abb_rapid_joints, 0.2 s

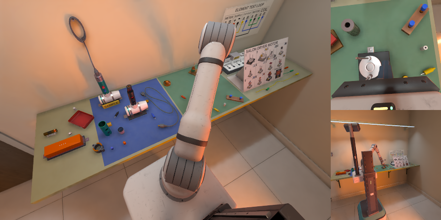R joints 49 49 97 -44 24 85, 426 -511 46, -3 -40 -92, -100 8 -1, 0. Torso joints 528. Base. Head -31 53. Camera -17 116 751, 52 -31 -80, -51 -86 0
MoveAbsJ [48.6,49.0,96.5,-44.1,24.0,85.3], vmax, fine, tool0;
g_MoveTo 0.0;
Set_torso [527.9];
Set_base [0.0,0.0,0.0];
Set_head [-31.0,53.1];

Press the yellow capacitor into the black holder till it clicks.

MoveAbsJ [48.8,49.7,96.1,-42.5,24.1,83.6], vmax, fine, tool0;
g_MoveTo 0.3;
Set_torso [526.5];
